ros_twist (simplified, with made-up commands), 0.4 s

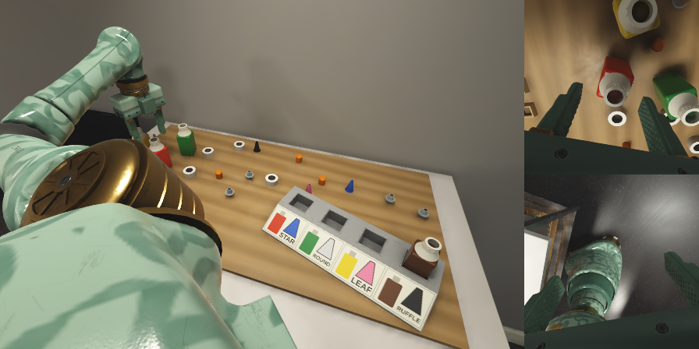R 366 -319 267, 0 1 -100, -22 -98 -1, 110. L 101 717 129, -1 0 -100, 89 45 -1, 62. Base. Head 63 42. Camera 113 75 496, 33 66 -67, 89 -45 0

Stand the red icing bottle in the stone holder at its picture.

right_twist: {linear: {x: 0.000, y: 0.000, z: 0.000}, angular: {x: 0.00, y: 0.00, z: 0.00}}
right_gripper: {position: 0.110}
left_twist: {linear: {x: 0.009, y: 0.003, z: -0.085}, angular: {x: 0.00, y: 0.00, z: -0.07}}
left_gripper: {position: 0.062}
cmd_vel: {linear: {x: 0.000, y: 0.000}, angular: {z: 0.000}}
head: {pan: 0.00, tilt: 0.00}
